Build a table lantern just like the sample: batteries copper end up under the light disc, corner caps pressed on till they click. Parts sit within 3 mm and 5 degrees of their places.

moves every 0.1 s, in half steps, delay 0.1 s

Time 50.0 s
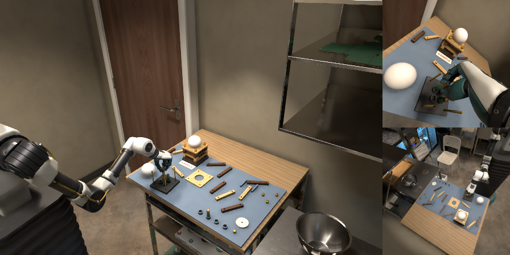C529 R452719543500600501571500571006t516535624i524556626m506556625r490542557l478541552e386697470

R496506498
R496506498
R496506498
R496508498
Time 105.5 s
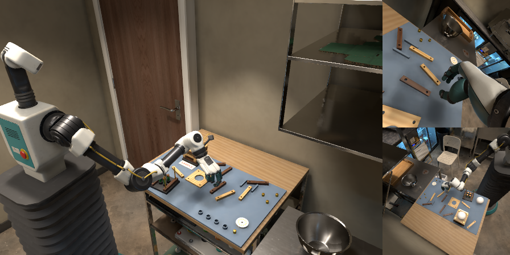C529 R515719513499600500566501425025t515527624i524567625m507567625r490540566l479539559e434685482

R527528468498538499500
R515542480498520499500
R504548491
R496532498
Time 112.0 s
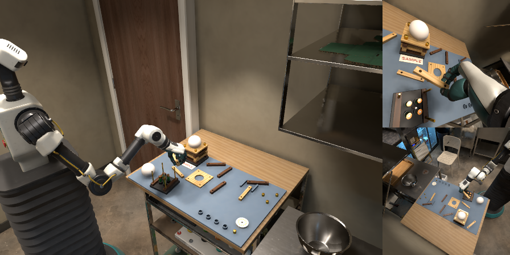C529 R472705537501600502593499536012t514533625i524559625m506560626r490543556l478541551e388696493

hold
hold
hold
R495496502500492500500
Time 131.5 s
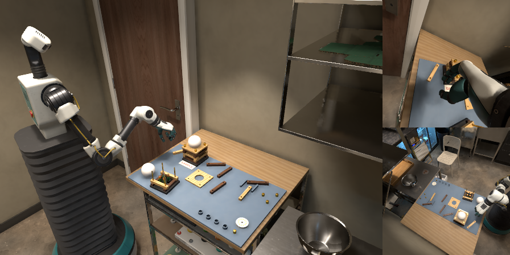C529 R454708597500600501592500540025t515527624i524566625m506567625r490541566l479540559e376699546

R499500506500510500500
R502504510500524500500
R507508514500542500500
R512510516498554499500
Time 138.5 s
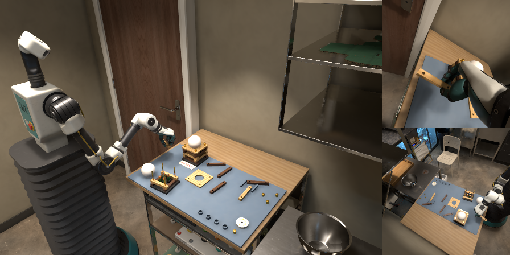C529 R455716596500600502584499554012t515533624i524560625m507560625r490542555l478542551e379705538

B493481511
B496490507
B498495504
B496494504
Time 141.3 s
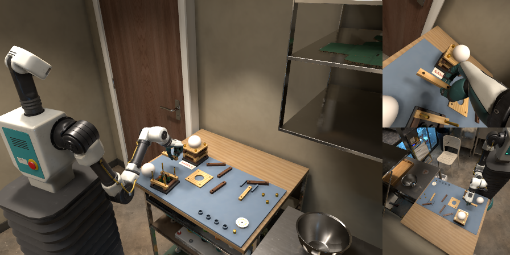C529 R466716564500600502563499578012t515533624i524560625m507560625r490542555l478542551e412705486

B480477518
B485482514
B491488509
hold
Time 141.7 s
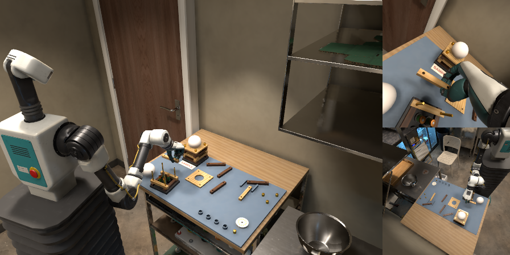C529 R467716558500600502559499581012t515533624i524560625m507560625r490543555l478542551e417705478

hold
hold
hold
hold
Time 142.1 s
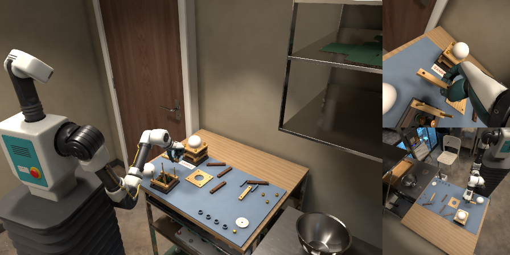C529 R466716560500600502559499581012t515533624i524560625m507560625r490542555l478542551e418705477

hold
R493478495
R485460495500496500500
R482458496500478500500
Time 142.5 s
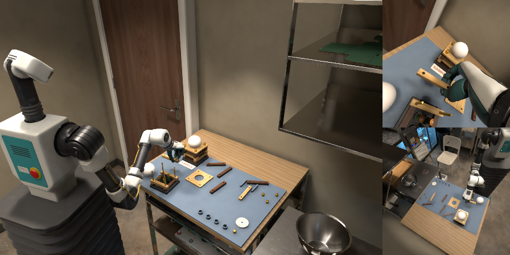C529 R466713558500600502558499581012t515533624i524560625m507560625r490543555l478542551e418704478

R483472495500458500500
R484482491500444500500
R481484487500438500500
R478484486500436500500
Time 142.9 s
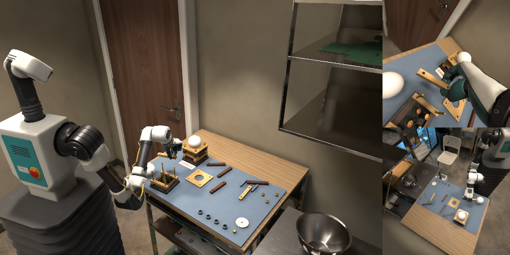C529 R463709557500600502534499594012t515533624i524560625m507560625r490543555l478542551e424703475

R475482487502438501500
R473482488501438503500
R473482488501438503500
R473484486499438502500
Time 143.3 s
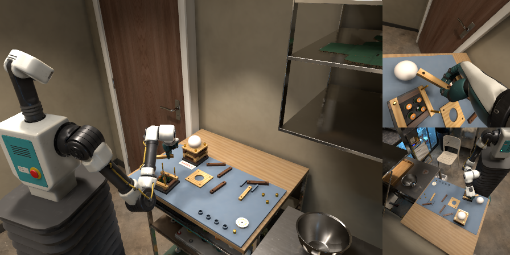C529 R459707555499600501493498600012t515533624i524560625m507560625r490543555l478542551e438699467

R475484487500438500500
R474482489501438503500
R474484489501438503500
R476486489499438502500
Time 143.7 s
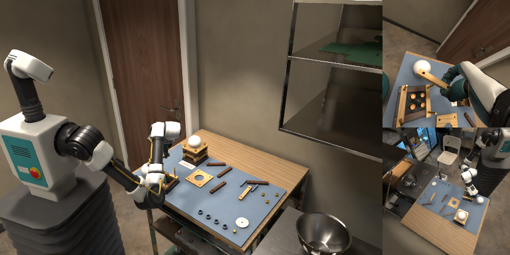C529 R454704552498600501449498586012t515533624i524560625m507560625r490543555l478542551e449693465

R478490490500438500500
R478498490500444500500
R480512491499454502500
R485528494499472502500
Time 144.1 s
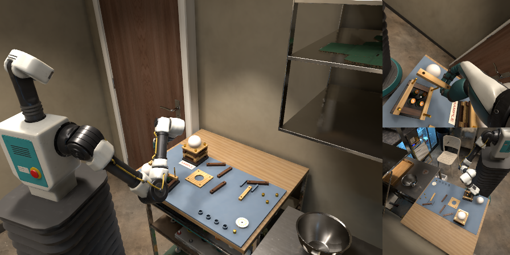C529 R450704550498600500421498561012t515533624i524560625m507560625r490543555l478542551e450691471

R491538496
R496528498
hold
R498498499
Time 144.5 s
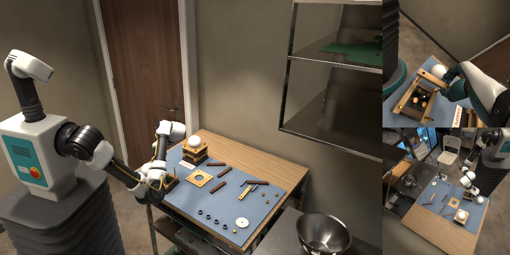C529 R449709549497600500418498557012t515533624i524560625m507560625r490543555l478542551e447693471

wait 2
R497500501
R496504500499502497500
R496506500
R496506500500502496500
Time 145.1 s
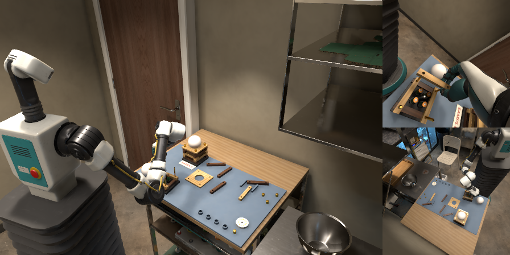C529 R449710549498600499418499557012t515533624i524560625m507560625r490543555l478542551e446694471

R496508500
R496510500
R497510501
R498510499
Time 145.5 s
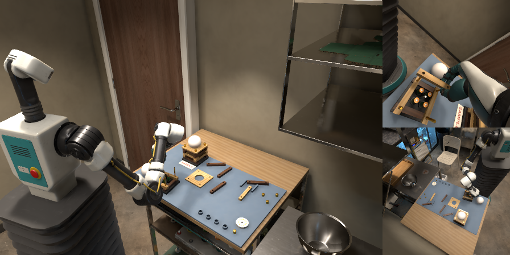C529 R449712549500600500418500558012t515533624i524560625m507560625r490543555l478542551e445695471

R498510499
R496510498
R496510498
R496510498
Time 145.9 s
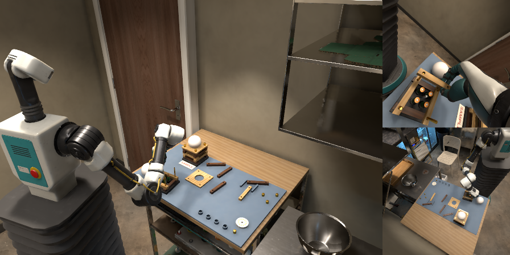C529 R449715550500600500418500558012t515533624i524560625m507560625r490543555l478542551e443696470

R496510498
R496510498
R496510498
R496510498
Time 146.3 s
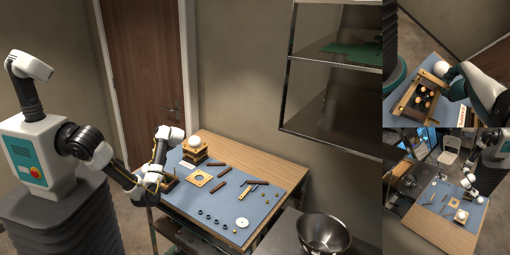C529 R449717550500600500418500558012t515533624i524560625m507560625r490543555l478542551e442696470

R496510498
R498510499
R498510499
R496510498
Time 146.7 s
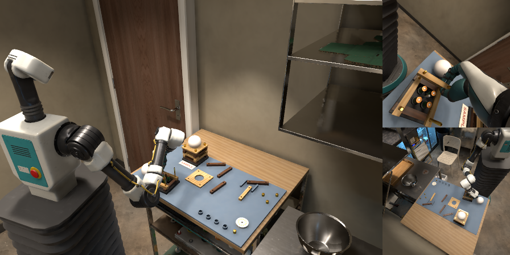C529 R449720550500600500418500558012t515533624i524560625m507560625r490543555l478542551e441697470

R496510498
R496510498
R496512498
R496512498
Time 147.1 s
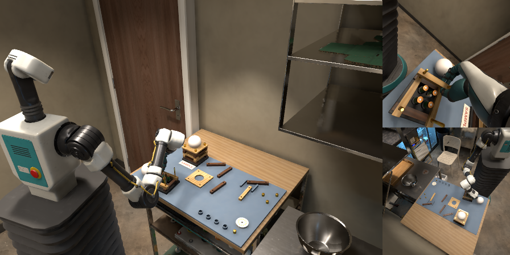C529 R449722550500600500418500558012t515533624i524560625m507560625r490543555l478542551e440698470

R496510498
R498510499t503510498i500495499r500501500
R498510499
R498510499
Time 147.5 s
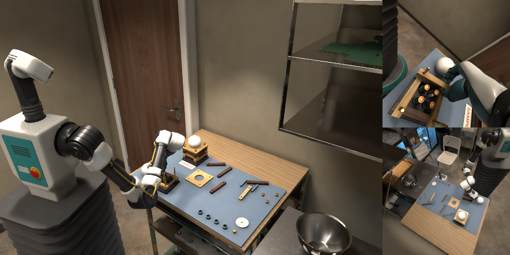C529 R449725550500600500418500558012t515533624i524560626m507560625r490543556l478542551e439698470

R496508498498500499500
R496508498497500501500
R498506499497500503500
hold
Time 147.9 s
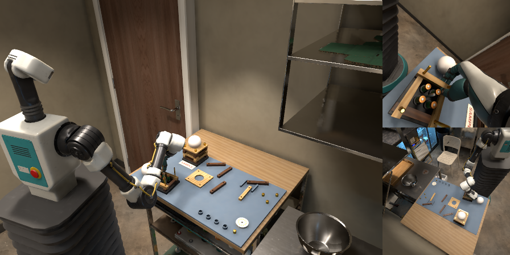C529 R449727550499600498418500558012t515533625i525560626m507560625r490543556l478542551e438699470

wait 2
Rt501505498i499497499m500498499
Rt500499500i500499500m500499500
Rt500498500i500502500m500502500
R498496499t500496500i500504500m500504500
Rt500496500i500505500m500505500
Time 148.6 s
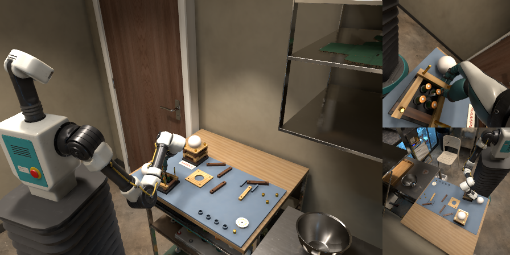C529 R449727550498600498418500558014t515531625i525560626m507561625r490543556l478542551e438699470

Ri500505500r500499501l500500501
Ri500503500m500501500r500498504l500498504
Ri499501500l500499503
Rr500498507l501498505
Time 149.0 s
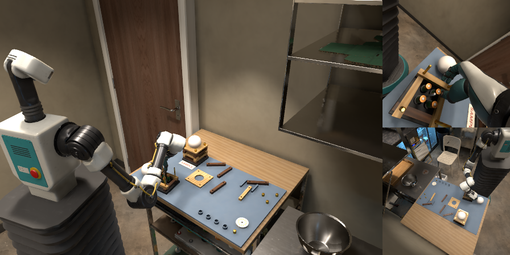C529 R449727549498600498418500558023t515528625i525566626m507566625r490542557l478541552e438698470

R498494499r500499505l501500503
R498482499i500499499r500500504l500500503
R498460499t500501499r500500502l500500502
R500428500t500501500r500500502
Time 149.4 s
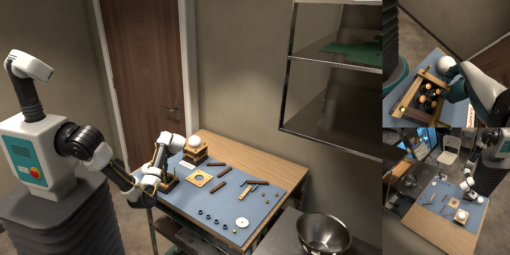C529 R449726549498600498418500558023t515528625i524566626m507565625r490540564l478540557e439698470

R504396500
R514398498500512500500t500498500i500502500m500502500l501500501
R527434494500534500500r500500501
R540476494500554500500
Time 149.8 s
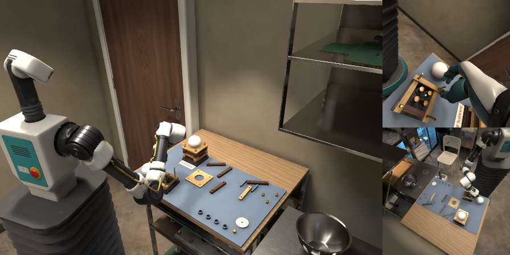C529 R451708549499600498421500562023t515528624i524566625m507566625r490540566l479540559e449692469

R552498492500564500500
R557504490501566498500
R557506490501566498500
R558506493501564498500
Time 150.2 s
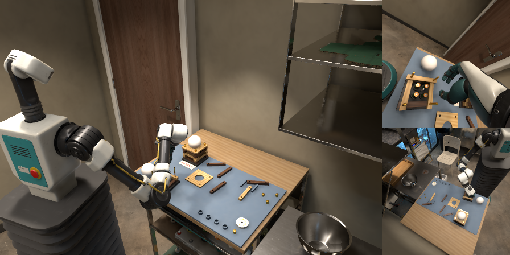C529 R460708548498600498449501586026t515526624i524567625m507567625r490540566l479540559e454689459

R558506493501564498500
R559508491501566498500
R559508489501566498500
R560508487501566498500
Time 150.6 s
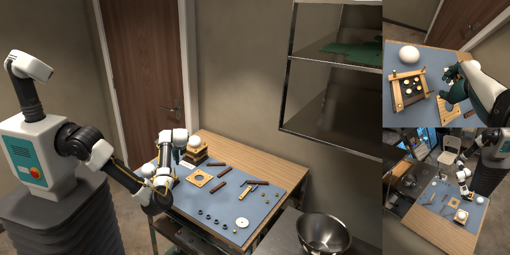C529 R472709546498600499490500600026t515526624i524567625m507567625r490540566l479540559e457686449

R561506485501566498500
R562508484501566498500
R564508480501566498500
R565510476500566500500
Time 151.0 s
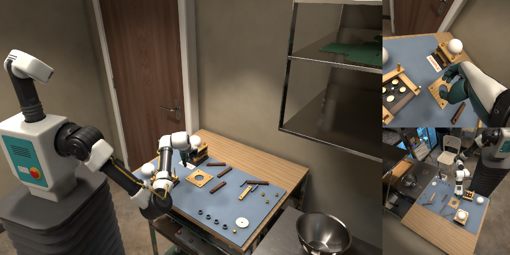C529 R486711543499600501539499592026t515526624i524567625m507567625r490540566l479540559e456686446

R567508473498566499500
R568508469498566499500
R570506465498566499500
R572508460498566499500
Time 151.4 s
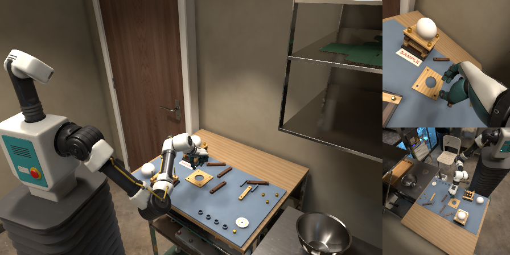C529 R498713538499600502571500571026t515526624i524567625m507567625r490540566l479540559e455687447

R574508456498566499500
R578508452498568499500
R577506449498568499500
R578506447498566499500
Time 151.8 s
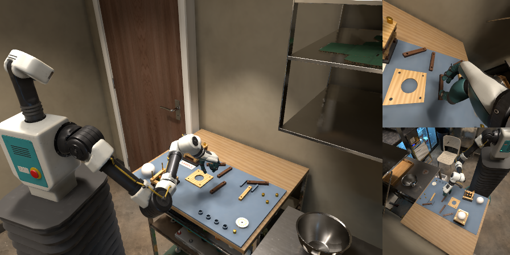C529 R512715530499600502594500533026t515526624i524567625m507567625r490540566l479540559e456686449

R578506447498566499500
R578506447498566499500
R577506449498566499500
R577506449498566499500
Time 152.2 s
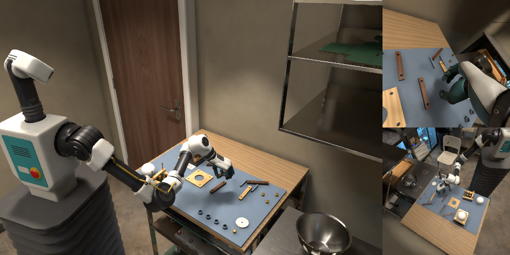C529 R528717519500600502599500489026t515526624i524567625m507567625r490540566l479540559e459684455

R575506450498566499500
R563514456498558499500
R550526465498546499500
R529540478498528499500
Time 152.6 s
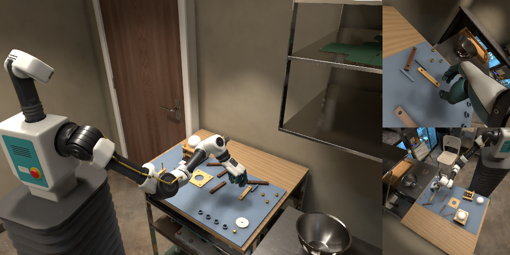C529 R543719510500600501586500449026t515526624i524567625m507567625r490540566l479540559e462681466

R513548490
R499542497500504500500
R496522498
R496502498500500500500
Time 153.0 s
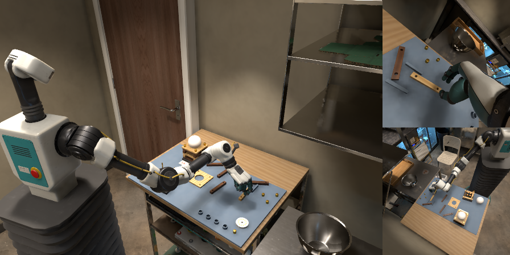C529 R548728507500600500579500438026t515526624i524567625m507567625r490540566l479540559e461680474

hold
hold
R497512501
R497528503
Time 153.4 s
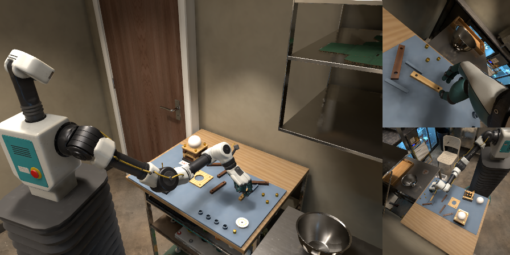C529 R548729507500600500579500438026t515526624i524567625m507567625r490540566l479540559e461680474

R495540502
R496538500t500505500i500496500m500495500
R496528498
Rm500495500
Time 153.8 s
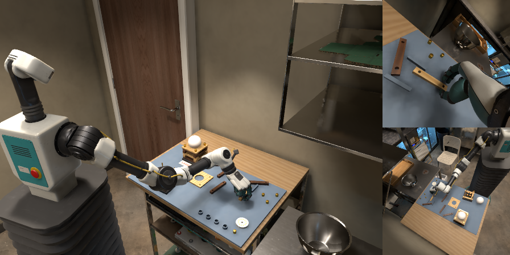C529 R548737507500600500579500438022t515529624i524565625m507565625r490540566l479540559e460681477

R498500499t500504500i500496500m500495500
Ri500496500m500495500
Rt500501500i500496500m500495500
R496496498t500499500i500496500m499500500
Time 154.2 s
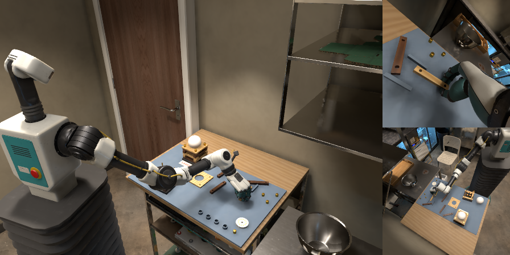C529 R548738507500600500579500438014t515532625i524561625m507560626r490540566l479540559e459681478

Rt500503499i499500500m499498499
Rt501508498i499499499m499497498r500500498l500500499
R496484498t501513497i499497499m500495498r500500497l500500497
R496460500t501511497m500495498
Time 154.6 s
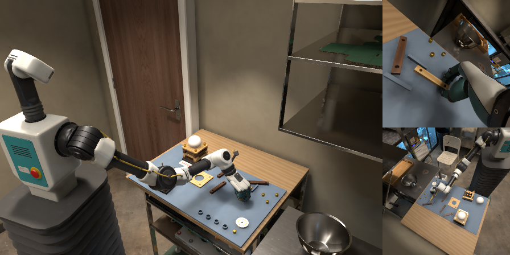C529 R548738507500600500579500438013t515532624i523560625m506559625r490540565l479540559e459681478

R491440505500496500500r500500497
R481430513500488504500i499495498r500500497l501501498
R471438520501476512500m500494498l501501498
R468452527502460521500r500500497l501501498
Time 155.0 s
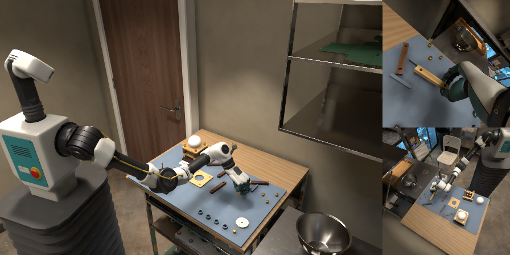C529 R546727509499600500581501442012t515533624i523560625m506559625r490540562l479540555e461681474

R464468532501448527500l500500498
R459474539502442529500r500501497l500500498
R451476542504440530500
R448476543504440530500t500509498r500501498l500501498
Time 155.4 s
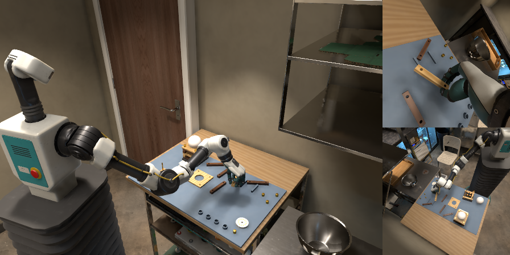C529 R537721517479598497595520478012t515533624i523560625m506559626r490541558l479541553e463679468

R448478543506440527500
R447478540506440520500
R447478536508438517500t500510497i500496499r499501499
R446478533507436514500
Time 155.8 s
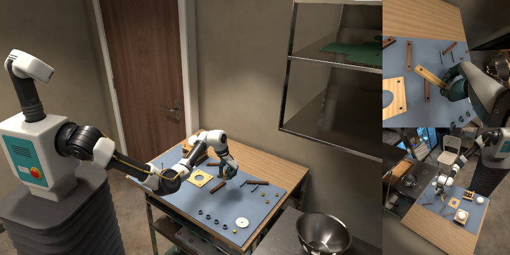C529 R528718524468594490594533513012t515532625i523560625m506559626r490541557l478542551e464678467

R444478532509436515500
R442480531510436513500t499509497r500501499
R443480530510438513500
R442480527510438511500
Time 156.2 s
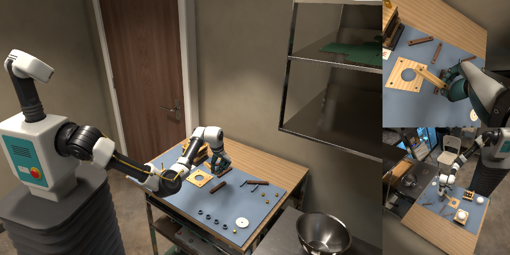C529 R517715529466592481576539552012t515533624i524560625m507559626r490542556l478542551e465678465

R441478524511436509500
R440480522513436506500
R441480520514436504500
R442480518514438504500
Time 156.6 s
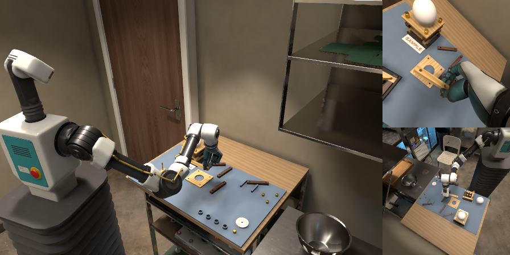C529 R506711534471592474544537582012t514532624i524560625m507559626r490543556l478542551e466677463

R441478515515438505500
R439480515515438505500
R437480514515436505500
R436480511516436503500
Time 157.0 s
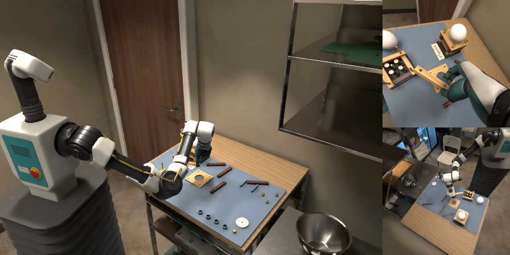C529 R494708538482595473500528596012t514532624i524560625m507559626r490543556l478542551e466677461

R437480509519438502500
R438480506522438501500
R437480505523438502500
R436480502523438502500
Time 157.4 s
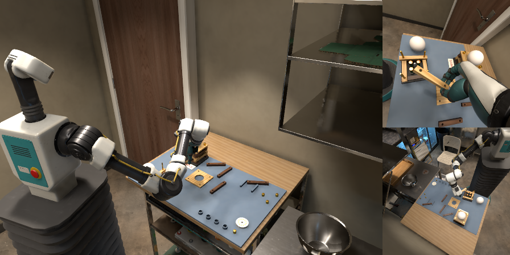C529 R484705539491597479464517592012t514532624i524559625m507559626r490543556l478542551e466677460

R438480501523440502500
R439482499522440501500
R444492499522444501500
R449508502517452501500
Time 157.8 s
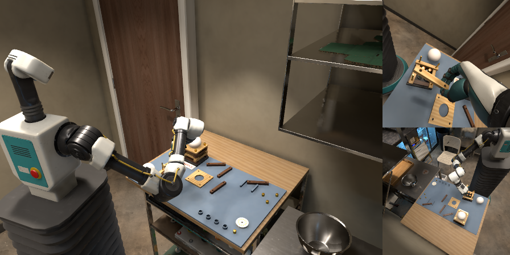C529 R472702540497600492430504571012t514532624i524559625m507559626r490543556l478542551e466676458

R464526502513468501500
R479542502506484501500
R494540499
R496522498
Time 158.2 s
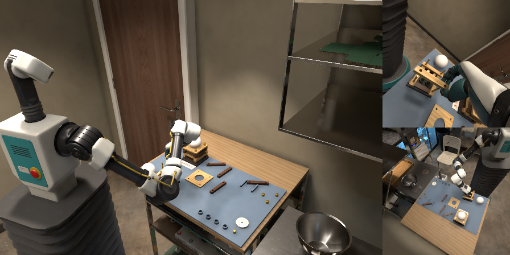C529 R467708541498600499417499556012t514532624i524559625m507559626r490543556l478542551e463680459

R498504499
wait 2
R498498499
R498500499503500497500
R498502499504500495500
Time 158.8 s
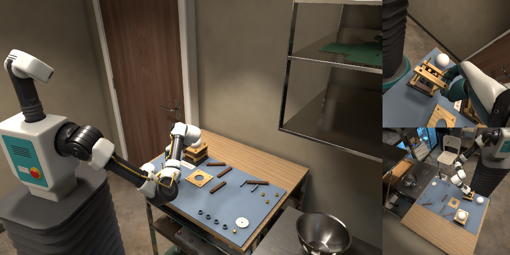C529 R467710540498600499418499557012t514532624i524559625m507559626r490543556l478542551e462682459

R498504499507500494500
R497506501506500496500t501510498
R497506501
R497506501
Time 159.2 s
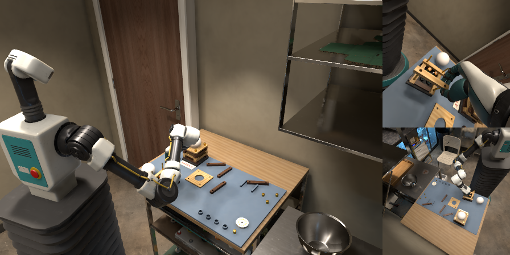C529 R467711540501600503418499557012t514532624i524559625m507559626r490543556l478542551e462682456

R496508498
R496510498
R498510499
R498512499
